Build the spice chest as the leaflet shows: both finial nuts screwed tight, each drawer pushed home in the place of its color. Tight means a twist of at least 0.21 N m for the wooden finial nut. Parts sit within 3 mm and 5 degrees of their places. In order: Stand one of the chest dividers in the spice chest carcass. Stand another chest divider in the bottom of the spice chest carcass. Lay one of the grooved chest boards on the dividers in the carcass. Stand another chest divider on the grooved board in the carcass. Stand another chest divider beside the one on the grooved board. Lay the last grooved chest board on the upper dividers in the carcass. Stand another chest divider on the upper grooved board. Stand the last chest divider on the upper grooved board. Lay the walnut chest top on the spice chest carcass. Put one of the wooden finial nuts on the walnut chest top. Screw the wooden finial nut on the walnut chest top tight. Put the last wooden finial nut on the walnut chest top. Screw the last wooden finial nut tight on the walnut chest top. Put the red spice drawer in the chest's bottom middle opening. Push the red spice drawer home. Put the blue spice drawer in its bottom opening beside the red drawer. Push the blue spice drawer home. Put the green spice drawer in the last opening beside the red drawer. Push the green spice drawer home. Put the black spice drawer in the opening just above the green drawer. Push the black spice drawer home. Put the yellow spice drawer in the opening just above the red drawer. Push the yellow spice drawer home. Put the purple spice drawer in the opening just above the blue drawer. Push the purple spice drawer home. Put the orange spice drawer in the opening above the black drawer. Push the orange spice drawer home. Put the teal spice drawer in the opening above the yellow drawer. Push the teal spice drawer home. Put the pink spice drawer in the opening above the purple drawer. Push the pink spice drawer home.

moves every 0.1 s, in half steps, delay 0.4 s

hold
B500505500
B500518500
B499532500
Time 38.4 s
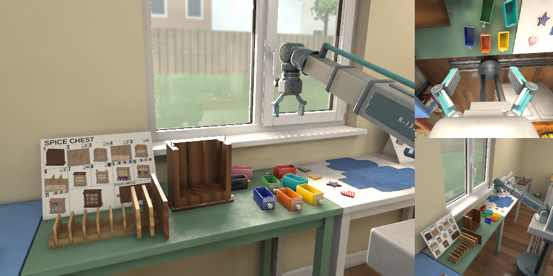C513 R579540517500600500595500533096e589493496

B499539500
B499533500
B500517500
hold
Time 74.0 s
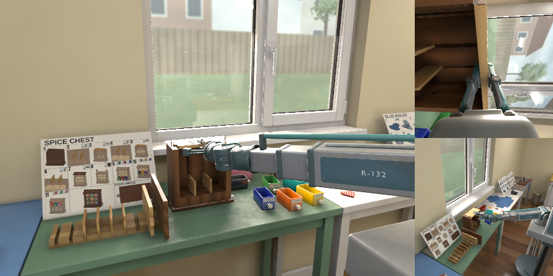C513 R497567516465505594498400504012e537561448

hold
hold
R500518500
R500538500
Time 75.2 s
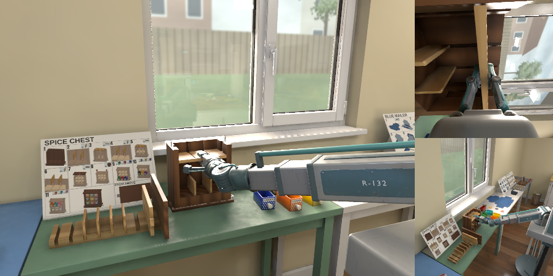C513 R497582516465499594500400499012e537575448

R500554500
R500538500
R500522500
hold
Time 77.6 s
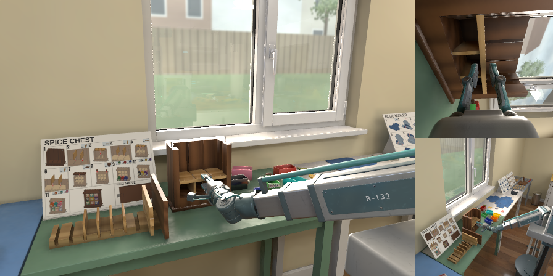C513 R501600503465500594501400501025e540590437

R379454443435516538500
R372462446433518537500
R369470449433524537500
R367478452434526535500
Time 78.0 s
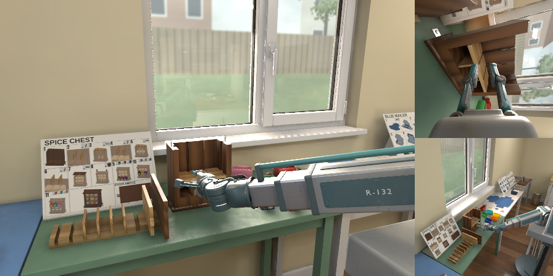C513 R490590489466516593516404523023e531575426

R365486456436532532500
R364494457437534530500
R363504459438538528500
R361512458439542526500
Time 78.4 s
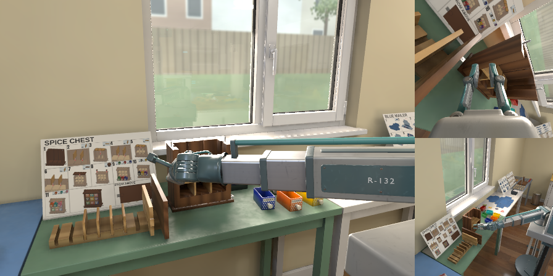C513 R470583480469543585538424552022e511557423

R364522457439544522500
R366530458441548518500
R371542457442550515500
R376554457444552511500
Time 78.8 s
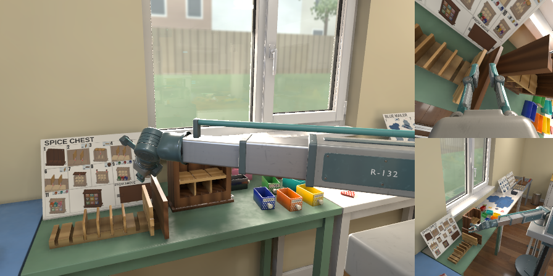C513 R448582473474566571561454565022e487545425

R386568455450548510500
R396578456458542507500
R422578463471530503500
R446570474483518502500
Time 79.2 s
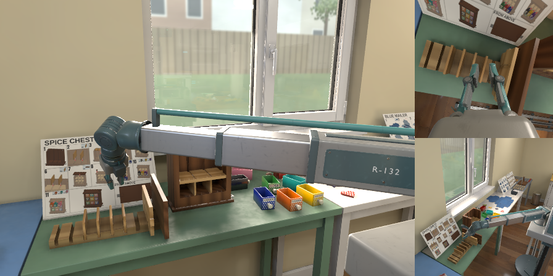C513 R427586467482584551581483556022e461539430

R472548485491508500500
R486530493
hold
hold
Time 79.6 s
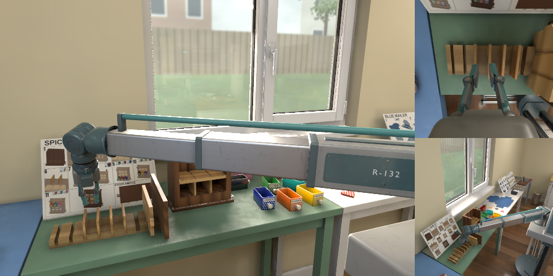C513 R409598460489594533593498537022e439545434

hold
hold
hold
R500520500
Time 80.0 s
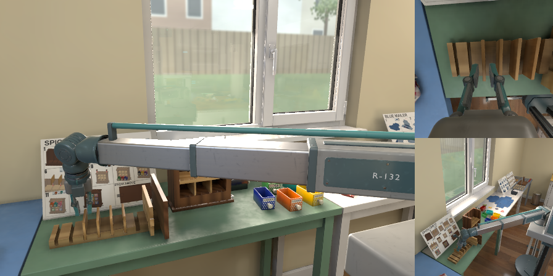C513 R405604458490595529594500534022e435550434

R500540500
R500558500
R500562500
R500546500
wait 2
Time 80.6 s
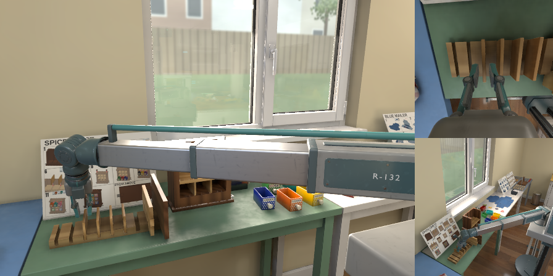C513 R405607457490595529594500534022e435552434

R500502500500500500479
hold
hold
hold
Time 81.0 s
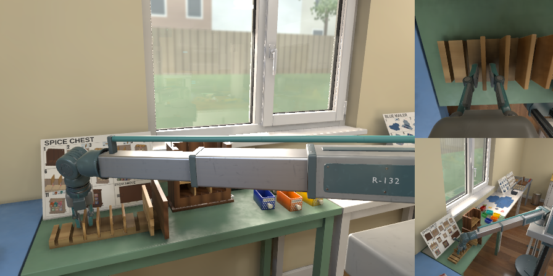C513 R405615458490595529594500534022e435559434

hold
hold
hold
hold
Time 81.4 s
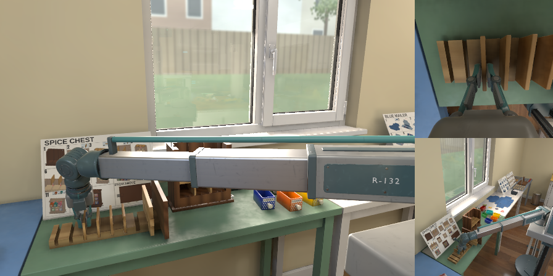C513 R405615458490595529594500534008e435559434

R500478500
R502454501
R505424503
R513406505
R533394511
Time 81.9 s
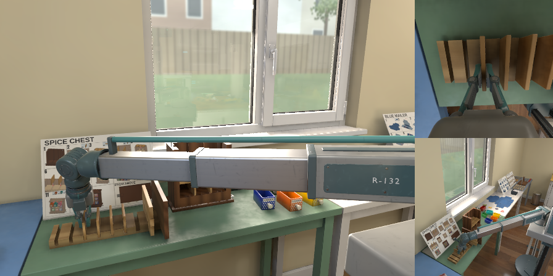C513 R405615458490595529594500534007e435559434

R555390516
R583396519
R601408519
R615426518
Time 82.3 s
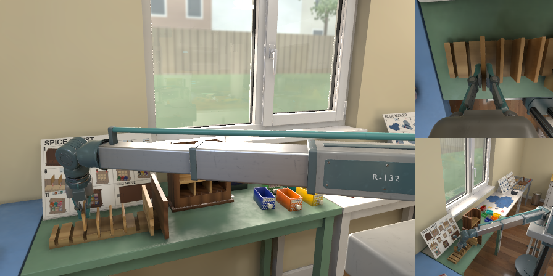C513 R406605458490595529594500534007e436551434

R626438519
R632452520
R634462521
R636472525
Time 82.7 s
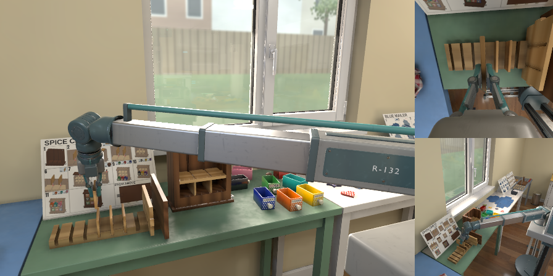C513 R417588461490595529594500534007e447536436

R637478527
R638484530498500499500
R638490535
R636496543498498499500
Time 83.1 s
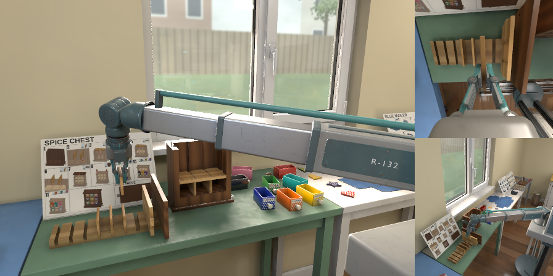C513 R438579464490595529594500534007e467528438

R632500550
R626504562
R617510574498500499500
R602514590
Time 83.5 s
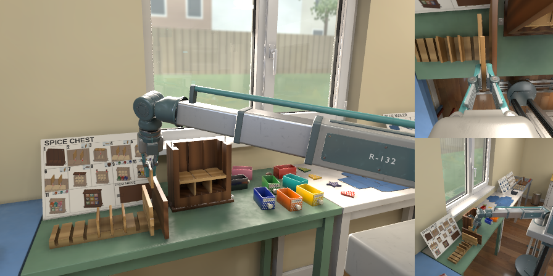C513 R460576469490595529594500534007e489525442

R584518606
R559522620
R532526628501498498500
R506530621
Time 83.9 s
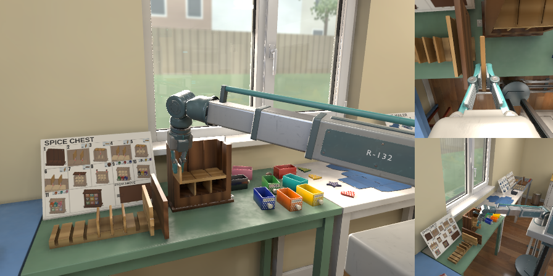C513 R481577478489595528594500535007e508526449

R488530607
R480526585500500500500
R480522564
R486516540
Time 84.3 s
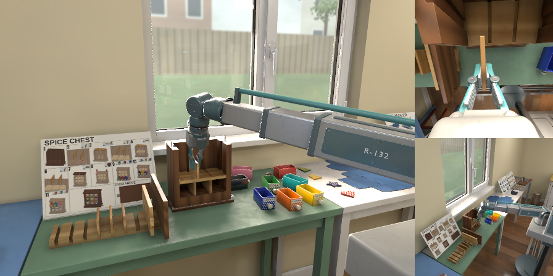C513 R492580496490596527594500535007e518529465

R492510523
hold
hold
hold
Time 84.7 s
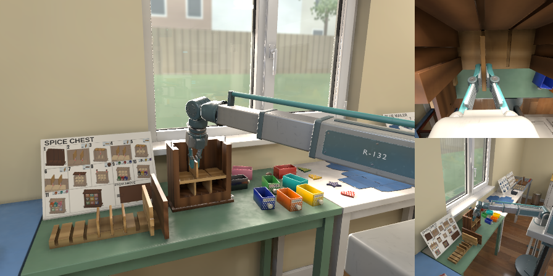C513 R490585512490596527593500536007e514532480

hold
hold
R498500504
R496502507
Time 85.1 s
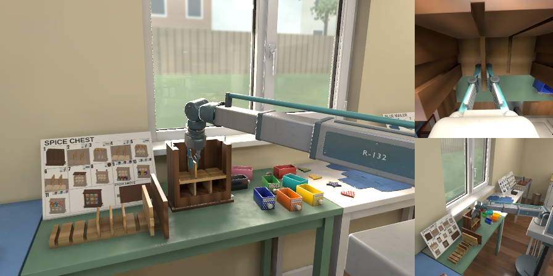C513 R489586514490596527594500535007e513533483

R495502509
R495502509
hold
R496500503
R498502504
R500502504
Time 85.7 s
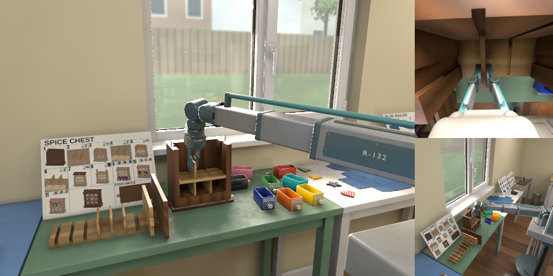C513 R488586515490596527594500535007e513534483

R501502507
R499504506
R497508505502500501500
R499512502
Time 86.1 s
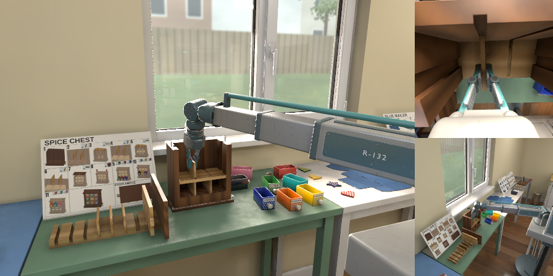C513 R488586516490596527594500535007e512534484

R499514502
R500514500502500501500
R500510500
hold
